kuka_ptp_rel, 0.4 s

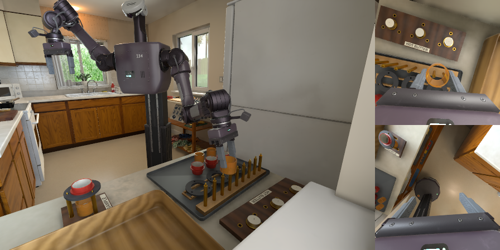R joints -9 139 37 122 -75 51 150, 374 -238 475, 0 0 -100, 0 -100 0, 110. L joints 13 16 30 93 -4 -99 36, 473 534 170, 11 23 -97, 90 -44 0, 54. Torso joints 834. Base. Camera 1059 557 452, -93 -27 -26, -27 96 -1

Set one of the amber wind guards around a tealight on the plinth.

R: PTP_REL {A1 0.10, A2 -0.06, A3 0.01, A4 0.09, A5 -0.04, A6 0.02, A7 0.03}
L: PTP_REL {A1 11.10, A2 6.04, A3 -0.72, A4 -19.47, A5 -2.81, A6 8.44, A7 -5.40}
L: GRIP(50.1)
